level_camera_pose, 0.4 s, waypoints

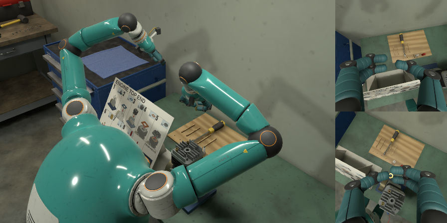R 115 677 937, 18 87 46, 95 -3 -32, 3, tips 0 -12 130, 12 6 130, -12 9 131. L -26 611 1173, 52 81 26, 45 0 -89, 15, tips 0 17 129, 12 -16 131, -12 -16 130. Base. Camera 1017, 0 60 80, 100 0 0
R529669484518587546595497468003t500500500i500500500m500500500 L494653543552581526545500411015t500500500i500500500m500500500 B500500500

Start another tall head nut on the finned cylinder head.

R529669484518587546595497468000t500502499m500496498 L493653543551582526546500411015m500499501 B456445500
